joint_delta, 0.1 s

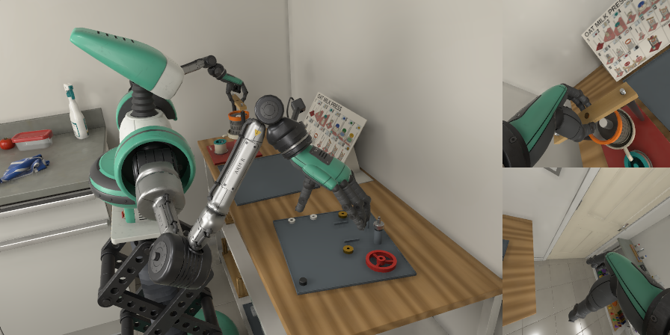R joints 2 73 56 110 58 -115 29, 334 -561 395, -1 0 -100, 77 -64 0, 96, tips 15 -12 123, 21 106 124, 4 106 125, -13 107 122, -28 104 102. L joints 54 95 -43 72 107 -60 -25, 451 649 252, 3 1 -100, -100 0 -3, 26, tips 15 -26 124, 24 -67 125, 7 -67 124, -10 -43 56, -22 -42 51. Torso joints 269. Base. Camera 50 -1147 816, 21 87 -44, 96 -27 -8

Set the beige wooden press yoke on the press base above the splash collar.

L496501493501506510497485t502475491i498514496m499512496r500501500l500500500 B500500500
